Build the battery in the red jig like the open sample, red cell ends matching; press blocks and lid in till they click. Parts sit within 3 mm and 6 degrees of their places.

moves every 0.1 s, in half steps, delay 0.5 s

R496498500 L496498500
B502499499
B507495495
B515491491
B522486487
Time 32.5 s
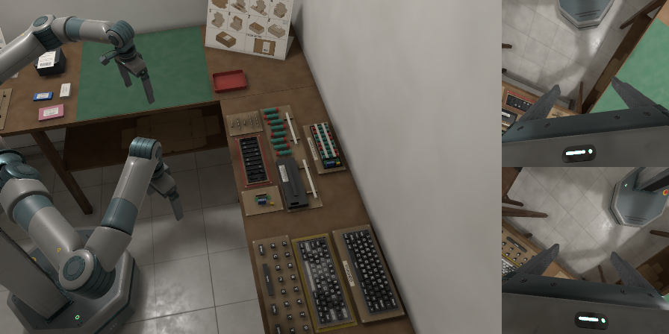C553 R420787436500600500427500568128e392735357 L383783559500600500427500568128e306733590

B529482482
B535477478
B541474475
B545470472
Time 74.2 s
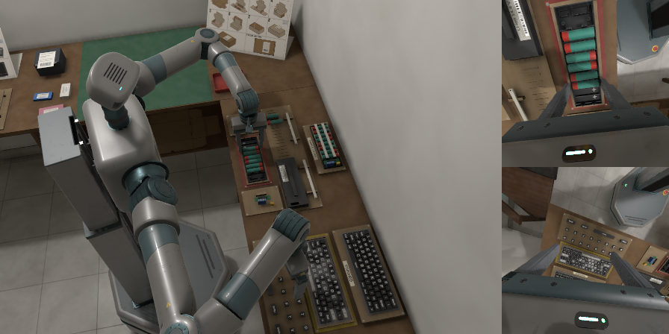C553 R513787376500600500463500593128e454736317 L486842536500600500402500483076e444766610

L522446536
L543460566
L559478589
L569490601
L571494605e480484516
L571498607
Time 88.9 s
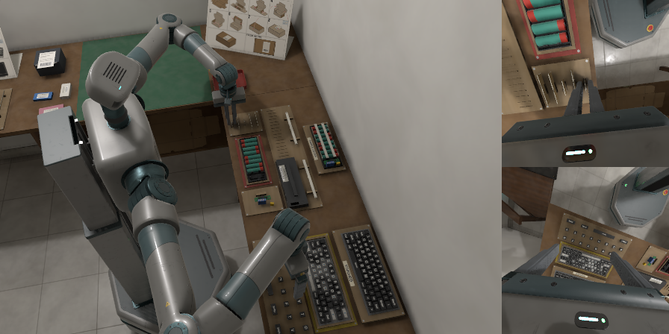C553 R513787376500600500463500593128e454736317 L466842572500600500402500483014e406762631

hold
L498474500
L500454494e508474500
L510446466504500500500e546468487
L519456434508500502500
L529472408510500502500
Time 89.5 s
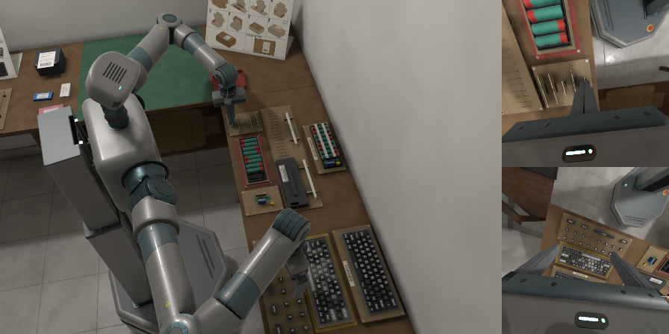C553 R513787376500600500463500593128e454736317 L466842572500600500402500483000e406762631

L537486396510500502500
L537494392510500502500
L535500394510500502500
L527510414508500502500
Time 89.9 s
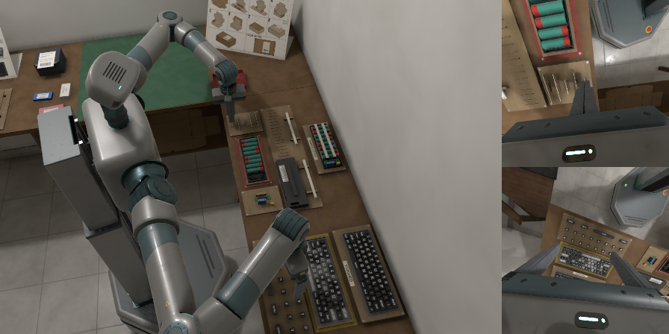C553 R513787377500600500463500593128e454735317 L467836570500600501402500483000e407760631

L517520438506500500500
L508520466
L502512484
hold
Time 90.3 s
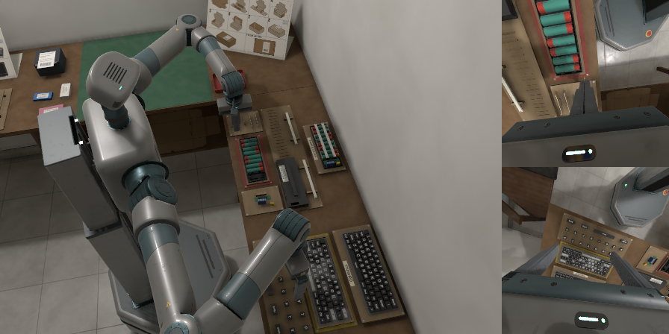C553 R513787376500600500463500593128e454736317 L473833553499600507402500482000e427759623

hold
hold
L498506500
L498514500
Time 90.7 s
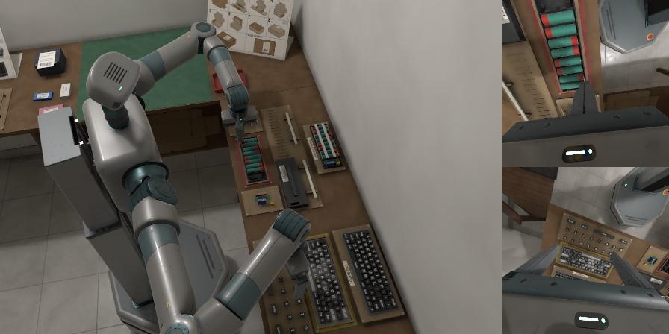C553 R513787376500600500463500593128e454736317 L476836543498599511402500482000e441761613

L498518502
L498516502
L498512500
L498508498
L498506498490500498500
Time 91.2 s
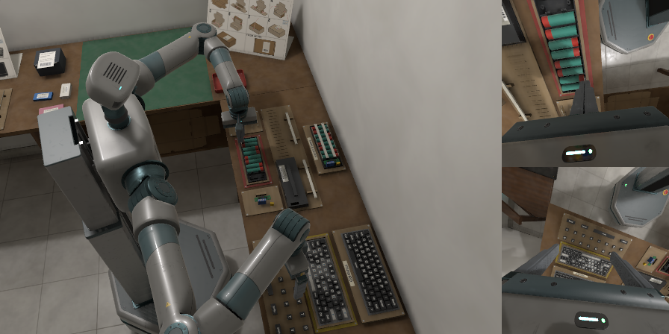C553 R513787376500600500463500593128e454736317 L476837543498599510402500482000e442762613

L498504500482500496500
L498502504480500496500
L498502504
L498500502492500498500
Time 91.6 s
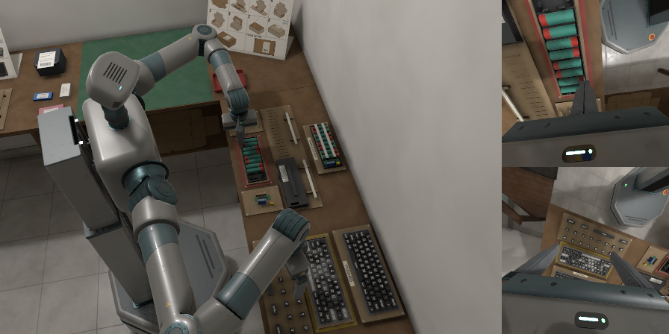C553 R513787376500600500463500593128e454736317 L476840543498599510402500483000e442764612

hold
hold
hold
hold
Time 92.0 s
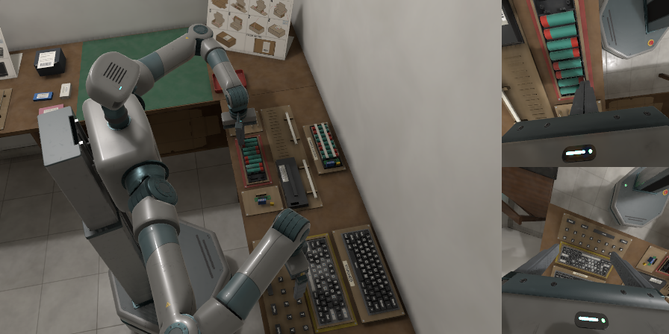C553 R513787376500600500463500593128e454736317 L476841543500600502402500483000e438765615

L498500502500500500514
hold
hold
hold
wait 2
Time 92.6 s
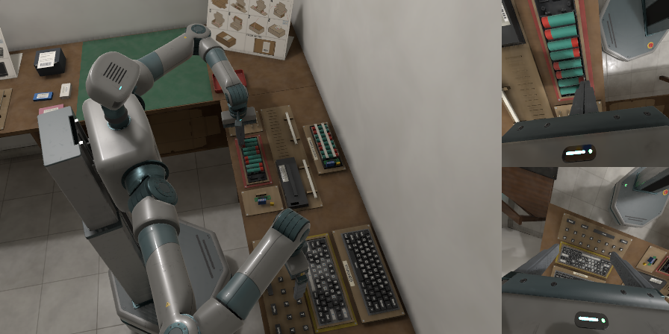C553 R513787376500600500463500593128e454736317 L476841543500600500402500483000e435766617

hold
hold
hold
hold
L496474512e494474508
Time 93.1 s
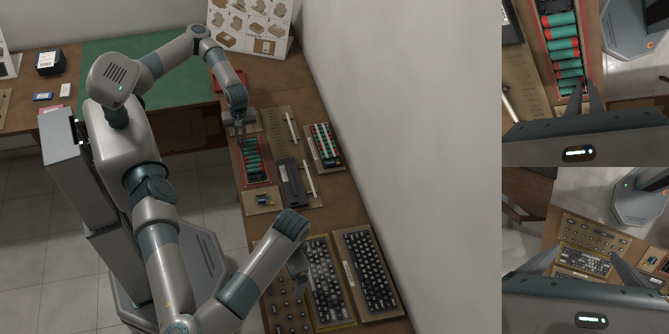C553 R513787376500600500463500593128e454736317 L476841543500600500402500483014e435766617

L494454530e478462520
L489456568
L485472604
L481490628
L482498634
L483510614
L487520586
L491522552
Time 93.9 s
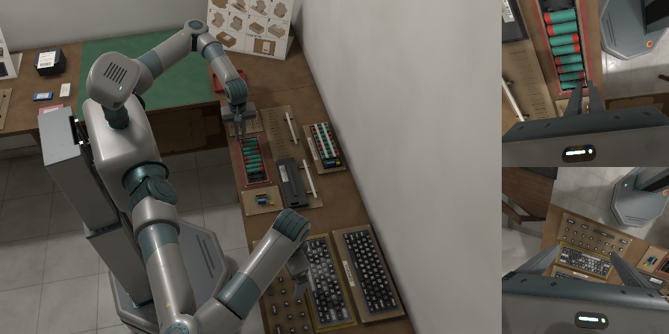C553 R513787376500600500463500593128e454736317 L476836547500600500402500483014e432762620

L494518526
L496510510
hold
hold
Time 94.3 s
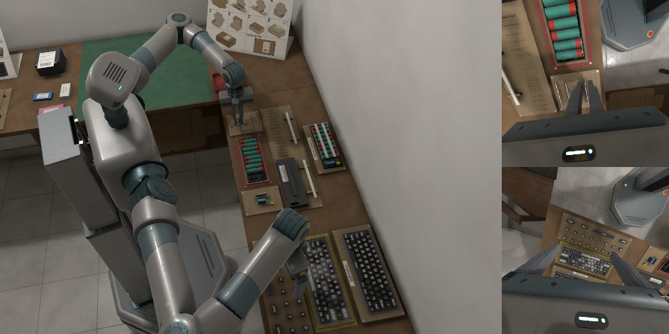C553 R513787377500600500463500593128e454736317 L473835567500600500402500483014e415760628

hold
L498506500
L498512500
L498516500
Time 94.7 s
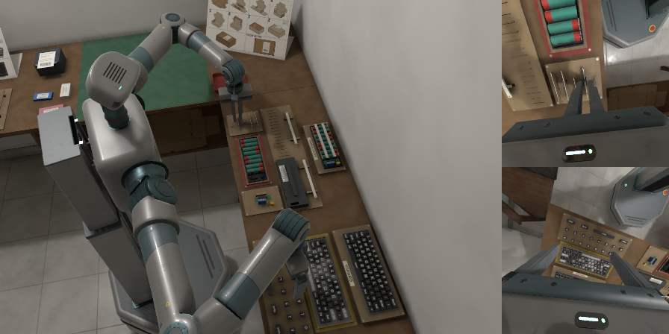C553 R513787376500600500463500593128e454736317 L473838573500600500402500483014e410761630

L498514500e502500500
L498510500
hold
hold
L498500502
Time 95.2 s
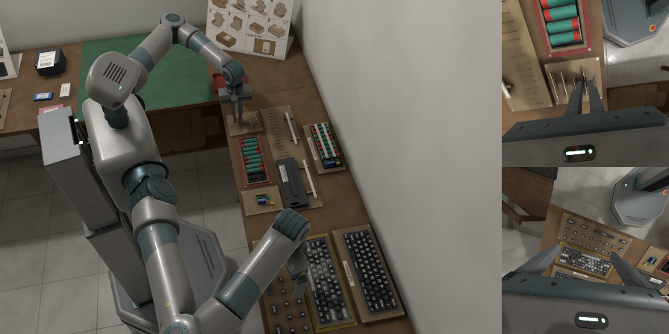C553 R513787376500600500463500593128e454736317 L472839573500600500402500483014e410762630

L498500502500500500486
hold
hold
hold
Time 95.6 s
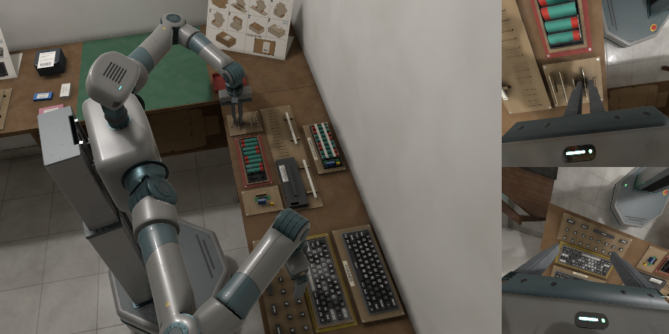C553 R513787376500600500463500593128e454736317 L473842573500600500402500483014e410762630

hold
hold
L500470496
L506446488
L526442458502500500500
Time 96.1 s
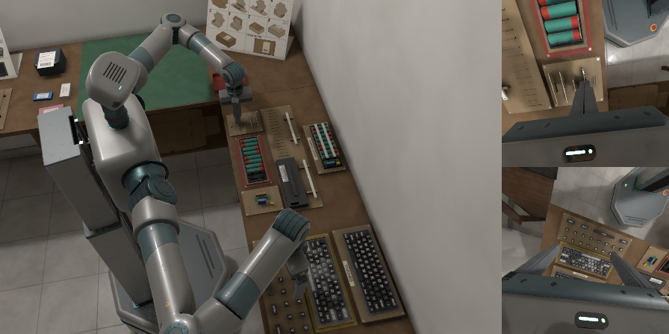C553 R513787376500600500463500593128e454736317 L473842574500600500402500483000e410762630

L547458423504500500500
L565478397
L573490385506500500500e639498426
L575496383
L571500385504500500500
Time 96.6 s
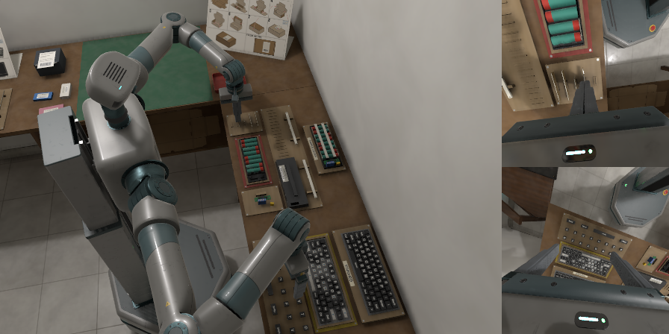C553 R513787377500600500463500593128e454736317 L473837573500600500402500482000e411760630

L557512405504500500500
L541520430
L524520460
hold
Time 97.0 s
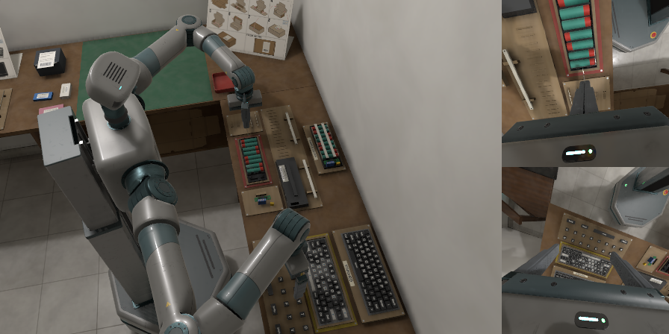C553 R513787376500600500463500593128e454736317 L484833557499600503402500483000e428759622

L504504494
hold
hold
L498498500
